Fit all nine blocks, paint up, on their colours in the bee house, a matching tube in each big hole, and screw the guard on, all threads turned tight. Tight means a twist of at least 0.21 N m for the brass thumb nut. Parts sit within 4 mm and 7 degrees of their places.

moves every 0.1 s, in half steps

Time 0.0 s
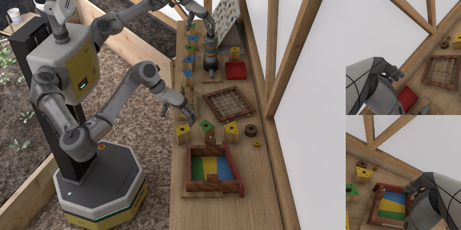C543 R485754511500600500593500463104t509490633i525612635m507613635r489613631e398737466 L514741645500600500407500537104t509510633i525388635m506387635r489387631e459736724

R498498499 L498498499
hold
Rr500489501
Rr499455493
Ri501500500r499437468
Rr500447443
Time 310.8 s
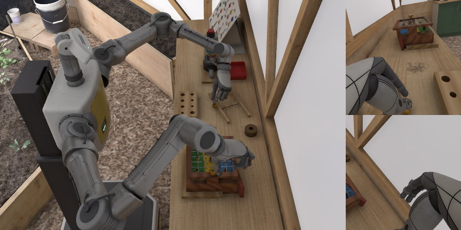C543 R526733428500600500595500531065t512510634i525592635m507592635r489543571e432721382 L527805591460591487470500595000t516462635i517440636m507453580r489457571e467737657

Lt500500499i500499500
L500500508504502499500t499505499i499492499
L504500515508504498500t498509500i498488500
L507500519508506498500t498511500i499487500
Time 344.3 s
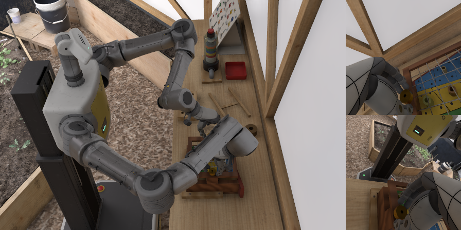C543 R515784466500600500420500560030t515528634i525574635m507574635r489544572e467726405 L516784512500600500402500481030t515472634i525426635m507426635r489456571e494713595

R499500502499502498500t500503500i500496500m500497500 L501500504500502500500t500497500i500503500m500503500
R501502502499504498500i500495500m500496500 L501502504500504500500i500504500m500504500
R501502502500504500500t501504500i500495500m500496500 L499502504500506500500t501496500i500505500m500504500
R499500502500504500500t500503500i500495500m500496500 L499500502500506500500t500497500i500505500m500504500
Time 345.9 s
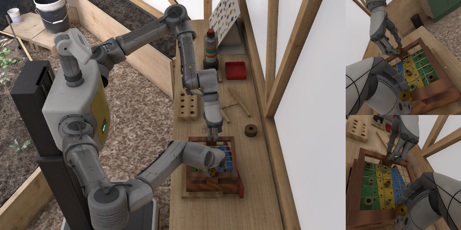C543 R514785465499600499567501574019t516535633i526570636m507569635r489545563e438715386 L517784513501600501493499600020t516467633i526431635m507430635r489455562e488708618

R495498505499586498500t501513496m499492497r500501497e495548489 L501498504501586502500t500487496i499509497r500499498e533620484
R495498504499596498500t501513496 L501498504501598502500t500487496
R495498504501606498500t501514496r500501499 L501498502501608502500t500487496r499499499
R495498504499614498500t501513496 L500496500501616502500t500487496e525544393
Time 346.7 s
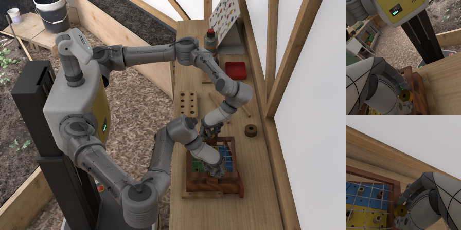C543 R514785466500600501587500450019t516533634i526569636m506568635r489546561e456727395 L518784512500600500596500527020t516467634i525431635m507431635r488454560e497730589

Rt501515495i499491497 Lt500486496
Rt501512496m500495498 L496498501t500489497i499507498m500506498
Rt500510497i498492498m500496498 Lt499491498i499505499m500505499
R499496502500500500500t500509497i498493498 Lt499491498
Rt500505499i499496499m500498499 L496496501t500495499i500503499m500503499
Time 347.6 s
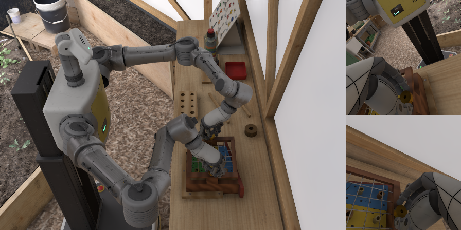C543 R514784466500600500589500455023t515531633i526570636m507570635r489546561e457727396 L517784512500600501595500531024t515470634i525431635m507430635r488454560e497730588

R496498501500428500500t500499500i500502500m500501500e437488456 L499498502499428498500t500499500i500498500
R496498501500398500500t500497500i500503500m500503500 L497498505499396498500t500501500i500497500m500497500
R496496501500386500500m500503500 L497496505498384499500t500502500e480472612
R496496499502388499500t500499500 L497498505496384499500i500498500r500500501
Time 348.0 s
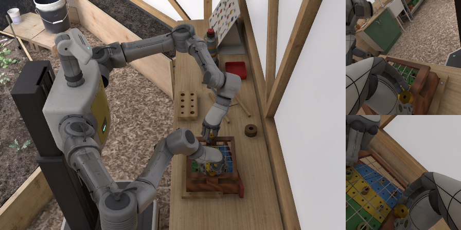C543 R514784466499600498597501524028t515529633i526573636m507573635r489546561e443724387 L517784512501600502550498586028t515471634i525428635m507427635r488454560e494725606

R498496499502394499500i500501499m500502500r500498504 L499498504496392499500e471436575
R501498498504402499500t500499501r500499506 L497498503498400499500i500499500r500502505e469408544
R502496499504412499500i500501500r500499505 L497496503498410499500i500499500m500499500r501503507
R500496500502422499500r500499504 L494496502496420499500t500501500r501503507
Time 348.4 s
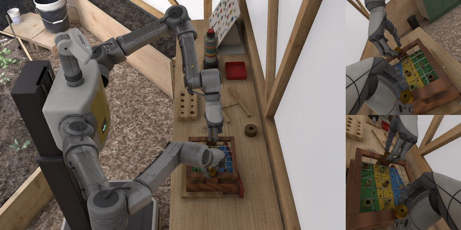C543 R514784465500600499561501579030t515528634i526574635m507574635r489545566e437718385 L517784513500600502483498599029t515472634i525426635m507426635r489456566e488708617

R501496502500426500500i499500500r500499504 L492498502498426499500r501501506e498518521
R501496504501416502500r500499504e549532519 L492500502498414499500e512574521
R501498504501400502500 L499500502498398499500
R499498502501390502500 L500498500497388497500
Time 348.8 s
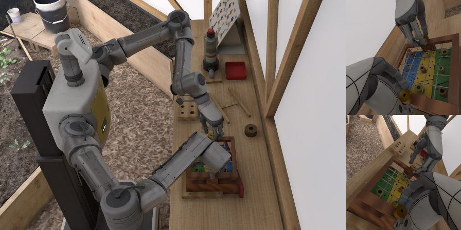C543 R515784465501600500501500600030t515528634i525574635m507574635r489543570e445722388 L517784513499600500427499568030t515473634i525426635m507426635r490457571e489715619

R499496502501386502500r500500501 L497496497499384496500
R497498503499384502500e597532570 L497498497501382498500e525500399
R497498505497384503500e593516579 L500498500501382498500
R497498505496416501500 L501496502501414498500
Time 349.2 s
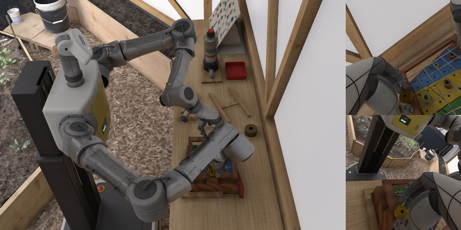C543 R515784465501600501435500576030t515528634i525574635m507574635r489543571e462728400 L517784512499600499400499502030t515473634i525426635m507426635r490457571e494717602

R497498505496460501500 L497496503503460497500
hold
R496496501498500501500 L496498501502500499500
Rt500501500 L498498501t500501500
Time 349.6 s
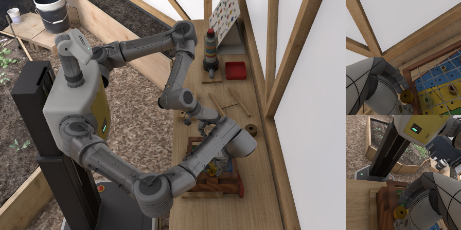C543 R514784466500600500423500563030t515528634i525574635m507574635r489543571e466729404 L517784512500600500401500484030t515473634i525426635m507426635r490457571e495717596

R501500502t501504500i500497500m500496500 L499500502500502500500t500498501i500504500m500503501
R501502502500504500500t501505500i500496500e505498505 L499502502500504500500t500497501m500504501
Rt501505500i500496500m500495500 L497502503500504500500t501496500i500505500m500505500
R499498502500506500500t500499500i500496500m500495500 L497500503500504500500t501495500i500505500m500505500
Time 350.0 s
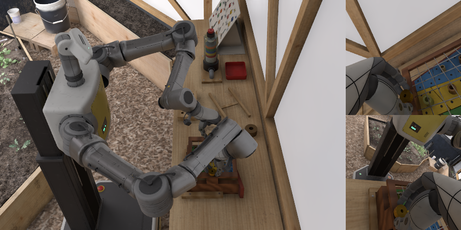C543 R515784466500600500424500565023t515531635i525570635m507570635r489543571e466728404 L517784512500600500401500486024t515470634i526429636m507430636r490457571e495717597

Rt500501500i500498500m500499500 L497498503500504500500t500498500i500501500m500501500
R499498502500506500500t501508498m500498499r500500499 L497498503500506500500t500496499i500502499m500503499
R498498501499538498500t502516496i499496499m500496498r500500497 L497500503500538500500t501490497i499506498m500506497r500499497e496502537
R498498499499582498500t502519494i499494498m500493497 L497500503500584500500t501484495i499509497m499508496r500500497
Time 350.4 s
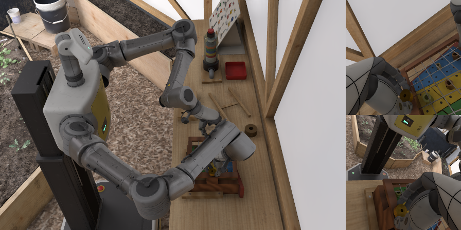C543 R515784465500600499438501579020t516533634i526570635m507570635r489544569e464727402 L517785512500600501400500506020t516467634i526430635m507432635r490456569e494717600

R495498497500610500500t501516495i499493498r500500497 L497498503498612501500t501485495r500500497e480510606
R494498500500618500500t501516495i499491497m500491497r500500497e414470439 L497498505498620501500t501485496i499509498m500507498r500500497
R494498500501614498500t501516496r500500497 L497496505498614501500t501486496r500500497
R496498499501604498500t501516495r500500497 L497498503498606501500t500486496r500500497e480470539
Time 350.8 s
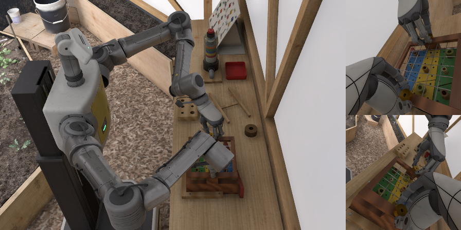C543 R515785465500600499514501599020t516534634i526569635m507569635r489544566e447721390 L517785513500600501436499577019t516465633i526429636m507431635r490456565e490716618

R495498497501596498500t501516495r500501497 L499498502499598502500t500487496i498511497m500509497r500499497
R494498500501588498500t501516495r500501497 L501498502499588502500t500487496r500499497
R494498502501580498500t501515496r500501497 L501498502498580501500t500487496e506504486
R494498502501578498500t501515495r500501498 L500498500498580501500t500487496r499499498e521576492
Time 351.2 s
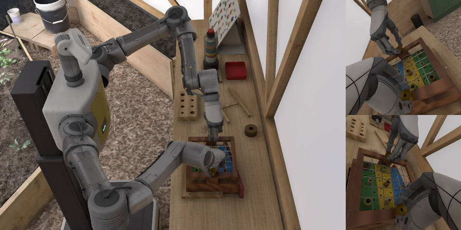C543 R514784465499600499563501577020t516534634i526570635m507570636r489545562e437718385 L518785513500600501486499599019t516466634i526430636m507432635r490455562e488710618

R495498504499586498500t501515495r500501498 L499498502500588500500t500486496m499508497e529616479
R495498504499596498500t501515495r500501499 L499498502501596502500t500486495i499509497m499507497
R495498504501606498500t501515495r500501499 L499498502501606502500t500486496r500499499
R495498505499614498500t501515495m499490496 L498498501501614502500t500486496
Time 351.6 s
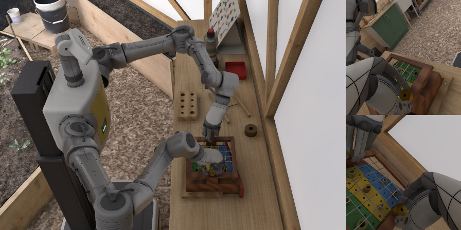C543 R514785465500600500599500511019t516534634i526570635m507570635r489546560e440722385 L518785512501600500560500580019t516466634i526430635m506432635r489454561e494729610

R497498505500618500500t501515496 L498496501502620501500t500486496i498510497e523530371
R497498505498618499500t501515495 L496498499502620501500t500486495e511500366
R497496505498586499500t501516496m500492497 L496496499502588501500t500486495
R497496503496540499500t501516495 L496496501502542501500t500486496
